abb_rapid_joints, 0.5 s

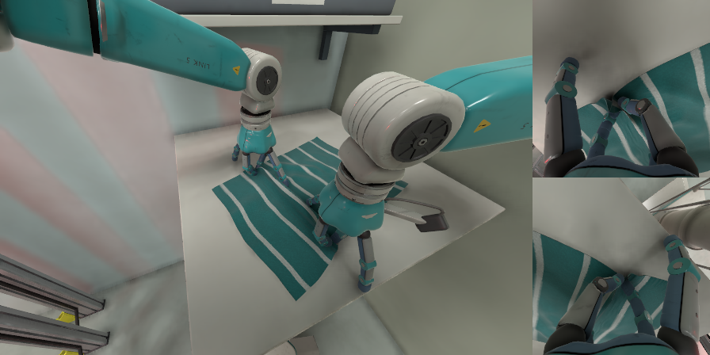R joints 53 40 -81 119 -124 83 168, 303 -140 14, 1 -1 -100, -21 98 -1, 0, tips 0 -4 124, 75 0 122, 0 9 124, -83 0 119. L joints 78 1 -91 43 -95 67 18, 506 -21 12, 6 1 -100, 74 -67 4, 0, tips 0 3 122, 75 0 122, 0 -8 122, -85 0 118. Torso joints 497. Base. Head -6 42. Camera 159 -9 297, 74 -8 -67, -10 -99 0
T_ROB_R: MoveAbsJ [53.0,40.0,-81.0,118.8,-124.2,83.3,168.0], vmax, fine, tool0;
T_ROB_R: g_MoveTo 0.0;
T_ROB_R: Set_thumb [0.0,-3.6,123.8];
T_ROB_R: Set_index [75.4,0.0,121.5];
T_ROB_R: Set_middle [0.0,9.2,123.5];
T_ROB_R: Set_ring [-83.1,0.0,118.7];
T_ROB_L: MoveAbsJ [78.0,1.0,-91.3,43.1,-94.6,66.9,17.6], vmax, fine, tool0;
T_ROB_L: g_MoveTo 0.0;
T_ROB_L: Set_thumb [0.0,3.0,122.5];
T_ROB_L: Set_index [75.4,0.0,122.1];
T_ROB_L: Set_middle [0.0,-8.2,122.4];
T_ROB_L: Set_ring [-84.6,0.0,117.8];
Set_torso [496.8];
Set_base [0.0,0.0,0.0];
Set_head [-6.0,42.1];

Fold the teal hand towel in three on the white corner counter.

T_ROB_R: MoveAbsJ [52.8,39.9,-81.2,118.4,-124.2,83.1,167.7], vmax, fine, tool0;
T_ROB_R: Set_thumb [0.0,24.2,100.9];
T_ROB_R: Set_index [75.8,0.0,121.4];
T_ROB_R: Set_middle [0.0,-28.6,89.7];
T_ROB_R: Set_ring [-82.9,0.0,118.8];
T_ROB_L: MoveAbsJ [77.7,0.8,-91.4,42.5,-94.6,66.8,17.2], vmax, fine, tool0;
T_ROB_L: Set_thumb [0.0,-22.7,100.7];
T_ROB_L: Set_index [75.3,0.0,122.2];
T_ROB_L: Set_middle [0.0,27.5,90.5];
T_ROB_L: Set_ring [-85.5,0.0,117.4];
Set_base [0.1,0.0,0.0];
